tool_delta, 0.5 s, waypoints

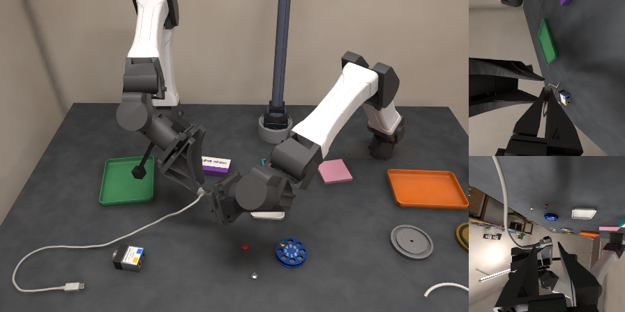R -83 587 567, 76 51 -40, 26 33 91, 40. L -57 596 558, -86 39 32, 23 86 -45, 9. Camera 725, 0 67 74, 100 0 0

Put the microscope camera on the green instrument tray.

R546453445489518507528 L504501496496496522491
